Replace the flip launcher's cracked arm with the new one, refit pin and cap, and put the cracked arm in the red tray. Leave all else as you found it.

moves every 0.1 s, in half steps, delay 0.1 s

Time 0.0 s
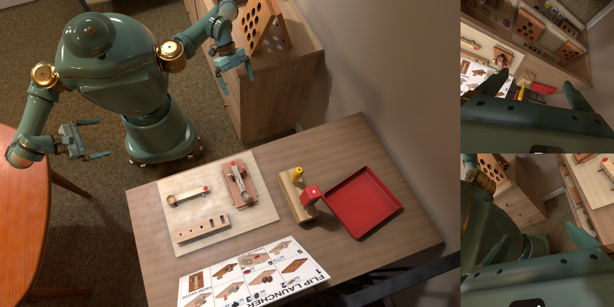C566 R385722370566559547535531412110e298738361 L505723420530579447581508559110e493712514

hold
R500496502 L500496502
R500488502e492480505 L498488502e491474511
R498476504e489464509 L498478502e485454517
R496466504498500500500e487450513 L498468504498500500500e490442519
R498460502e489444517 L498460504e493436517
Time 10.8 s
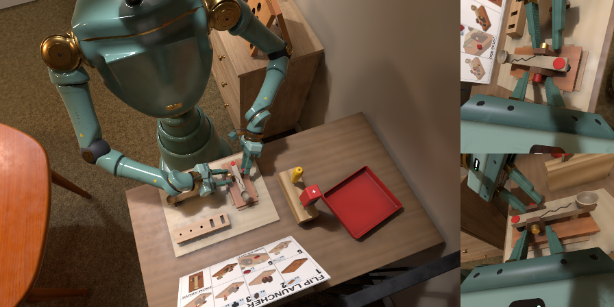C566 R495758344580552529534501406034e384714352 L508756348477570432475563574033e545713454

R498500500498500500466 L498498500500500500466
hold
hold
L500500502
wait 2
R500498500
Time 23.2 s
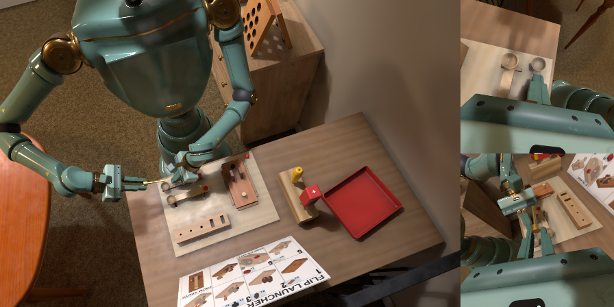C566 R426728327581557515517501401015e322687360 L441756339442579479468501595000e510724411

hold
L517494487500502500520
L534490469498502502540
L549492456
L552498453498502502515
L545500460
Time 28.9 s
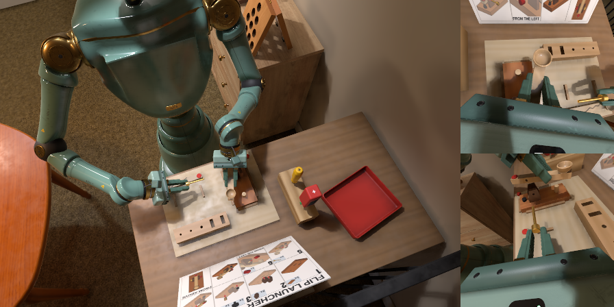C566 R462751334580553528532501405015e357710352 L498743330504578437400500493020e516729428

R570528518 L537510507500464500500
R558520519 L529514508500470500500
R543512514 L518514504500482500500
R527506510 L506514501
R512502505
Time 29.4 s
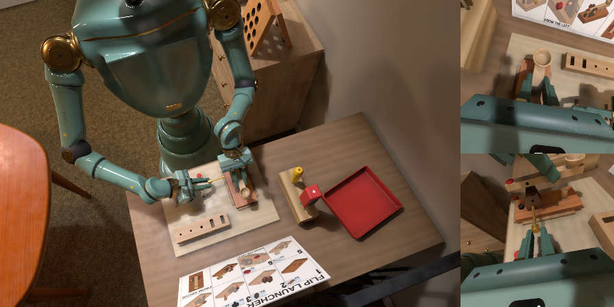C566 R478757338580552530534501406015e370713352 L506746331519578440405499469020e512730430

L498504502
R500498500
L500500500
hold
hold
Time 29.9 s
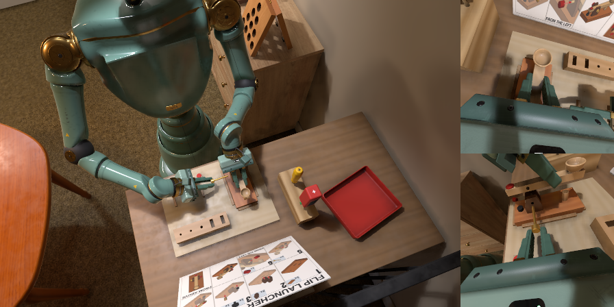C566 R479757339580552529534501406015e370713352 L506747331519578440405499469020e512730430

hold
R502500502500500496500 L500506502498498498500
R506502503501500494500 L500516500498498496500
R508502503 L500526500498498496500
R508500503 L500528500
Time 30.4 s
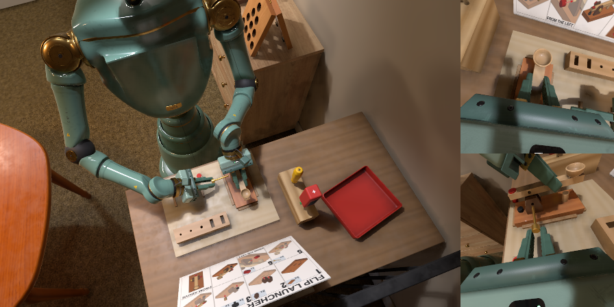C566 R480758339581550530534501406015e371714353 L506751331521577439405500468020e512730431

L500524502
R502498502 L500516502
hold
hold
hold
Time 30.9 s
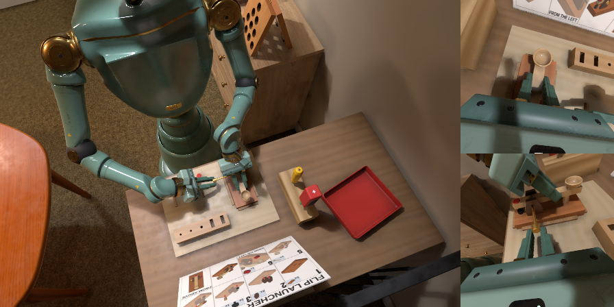C566 R481758339581550530534501406015e372714353 L506755331521577439405500468020e513730432

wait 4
R504500502500500498500 L498500500
R506500503 L498500498500502498500
R506500505
R506500503
hold
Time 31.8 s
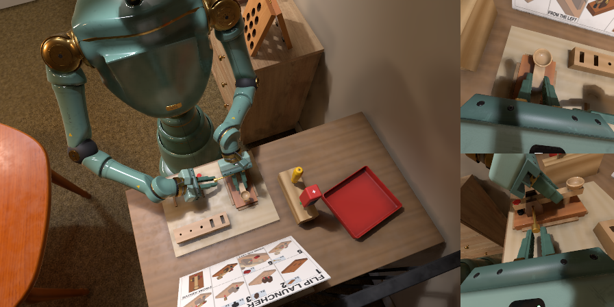C566 R482758340582549530534500406015e372715353 L506755331521576439405501468020e513730432

R502498502
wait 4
L500500502
hold
hold
hold
R502500502 L500500502
R506498501 L500500502500500502500
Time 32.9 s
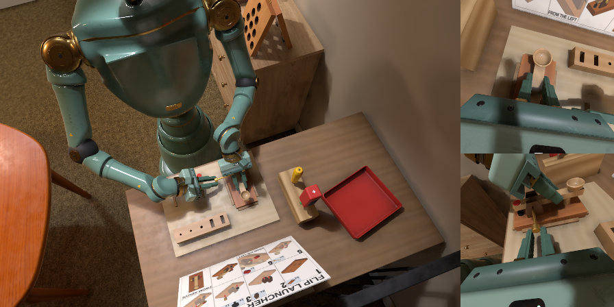C566 R482758340582549530534500406015e373715353 L506755331521576439405501468020e513730432

R510498503
R510498505500502502500
R508500505
R506500503
hold
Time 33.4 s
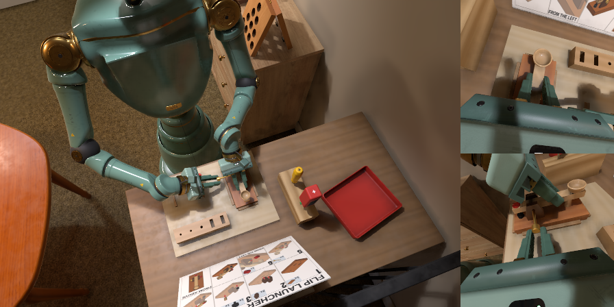C566 R485758341582550529533501406015e375715353 L506755331521577439405501469020e513730432

R502498500
hold
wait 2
R508498501
R514498505500500498500
R521500506
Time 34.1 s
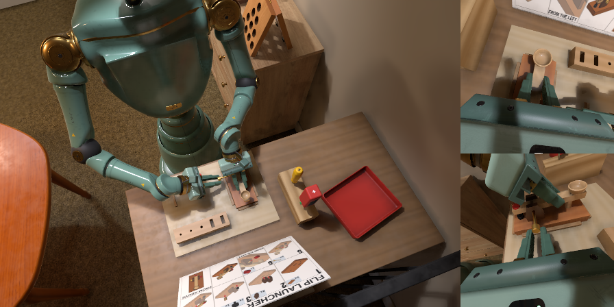C566 R486758341582550530534501406015e376715353 L506755331521577439405501468020e513730432

R521500508
R519498506
R514498505
R508498501
hold
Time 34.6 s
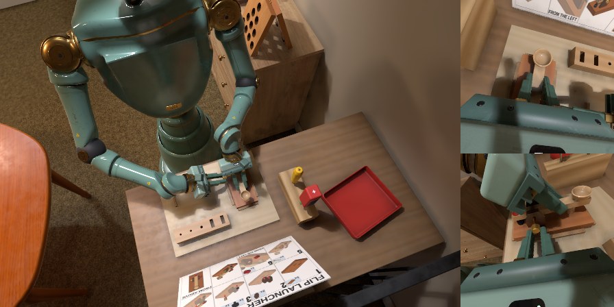C566 R490758343582549530534500406015e379715353 L506755331521577439405501468020e513730432

hold
R498500498
R492500497
R490500497
hold
hold
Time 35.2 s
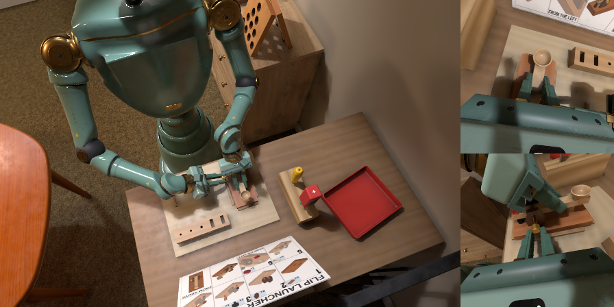C566 R489758342582549530534500406015e379715353 L506755331521577439405500468020e513730432

hold
R500500500502502498500 L502498502
R502500500502502496500 L502498502498500500500
R508500501
R514498505 L500498500
hold
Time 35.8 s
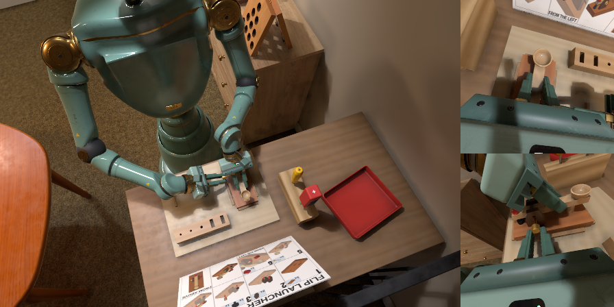C566 R490758343583548530533501406015e380716354 L506755331520576439405500468020e514730433

hold
hold
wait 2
R510498503
R517498507
R521500506
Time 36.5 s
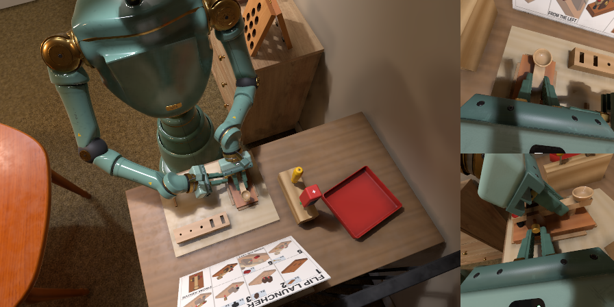C566 R492758343583548529533501406015e381716354 L506755331521576439405500468020e514730432

R516500505
hold
R502498502
hold
hold
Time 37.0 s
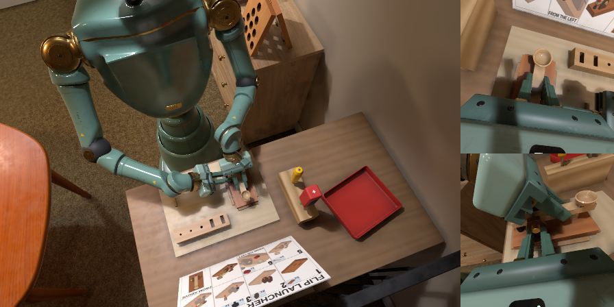C566 R495758344583548529533500406015e383716354 L506755331520576439405500468020e514730432

L500500502500500500522
hold
hold
hold
L498488504502502500500
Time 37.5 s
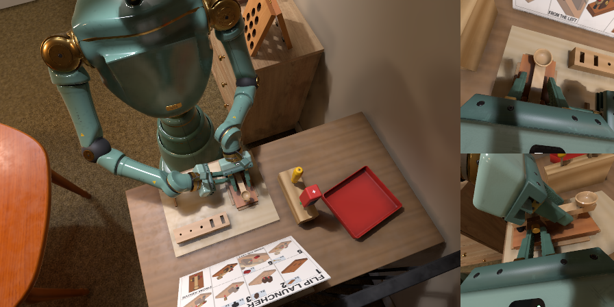C566 R495758344583548529533500406015e383716354 L506755331520576439405500468042e514730433

L495470508504506500500
L496456522506512500500
L501452540508518501500
L511464563512524503500e539492535
L523482582516530503500
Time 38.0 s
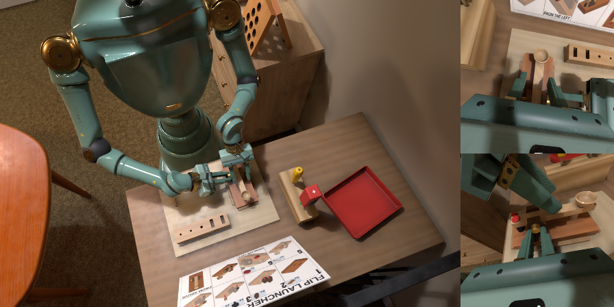C566 R495758344583548529533501406015e383716354 L506746337514579441402501478042e515730434

L530502596516534503504
L528518598516534503500
L522534596516532503500
R500500500 L514546591516532503500
L508546576514528501500
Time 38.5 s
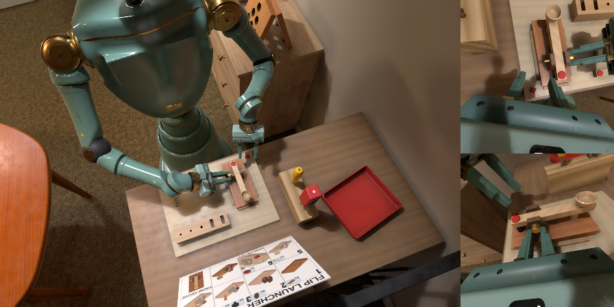C566 R495758344583548529533501406015e383716354 L512751364495588453401500510046e533722458

L504536554510520501500
L505522532508512499500
L501508514
hold
hold
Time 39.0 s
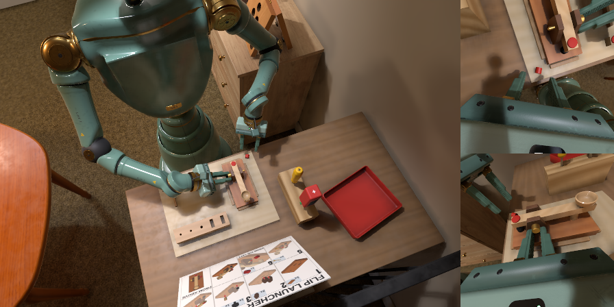C566 R495758344583548529533501406015e383716354 L513757372491590458402499520046e537718464

L500500500
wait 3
L496516494500500500488
L493534487
L495536484
L497528488
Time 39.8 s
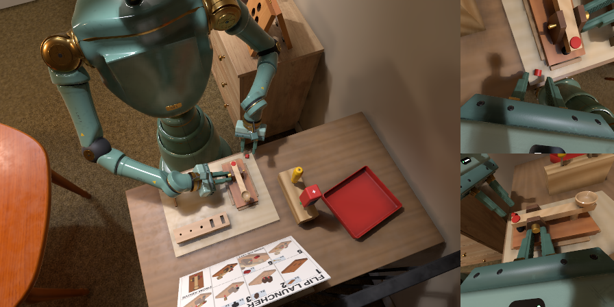C566 R495758344583548529533500406015e383716354 L512762369490591459402499520034e534720462

L497520492
L498512494
L500506498
hold
hold
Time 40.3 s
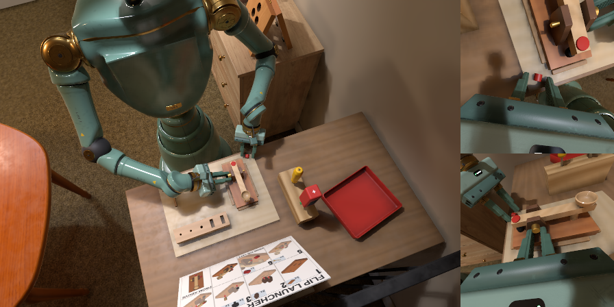C566 R495758344583548529533500406015e383716354 L512765368491590458402499520034e533721461

L500498500500500500466
hold
hold
hold
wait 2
L500492500496508496500
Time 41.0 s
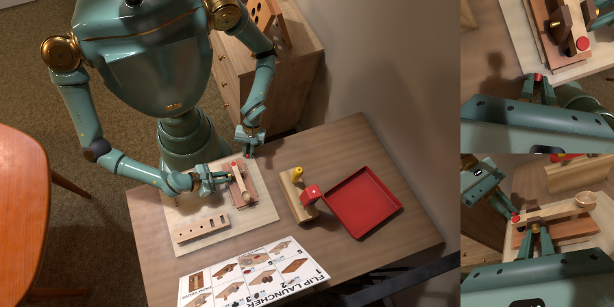C566 R495758344583548529533501406015e383716354 L512765368491590458402499520015e533721461

L500484498491516493500e507494509
L500476498487524489500e511490511
L500474496485528485500
L499474492485530485500
L501476490485532485500
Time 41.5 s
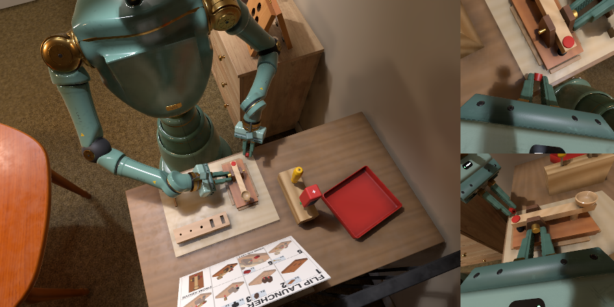C566 R495758344583548529533501406015e383716354 L512760367490586451409512540015e537718464

L501480486485532485500
L502486482483530483500
L502492480483530483500
L502494478485532485500
L502496476485532485500
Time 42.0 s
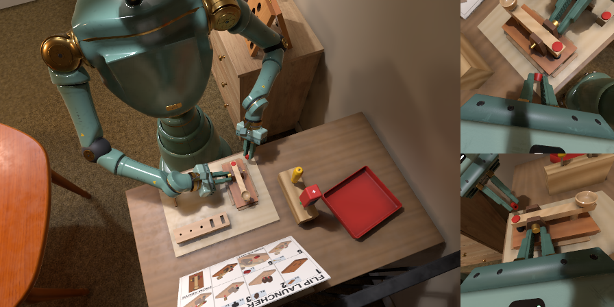C566 R495758344583548529533500406015e383716354 L512757363488581443425530558015e541715463

L502496474485530485500
L502496474483530485500
L502496474483530483500
L502496476485532483500
L502496476485532485500
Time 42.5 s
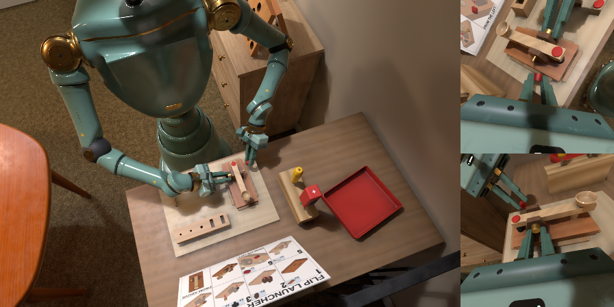C566 R495758344583548529533500406015e383716354 L512756356481574435452550572015e547711459

L502496476485530485500
L502496476485528485500
L500496482489522489500
L499498490494514495500
L500500496496506496500
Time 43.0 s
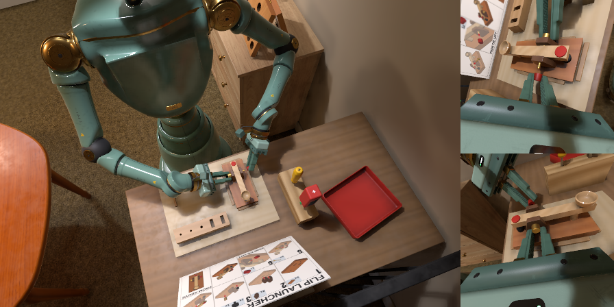C566 R495758344583548529533501406015e383716354 L513755350474569433474562574015e550708455

L500498498498502498500
L500498500
hold
hold
L494498499
L488498497
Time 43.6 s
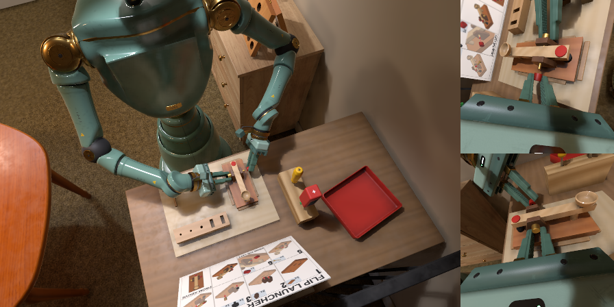C566 R495758344583548529533501406015e383716354 L513755350474569432475563574015e550708455

L486498495
L488498495
L490500497
L492500499
hold
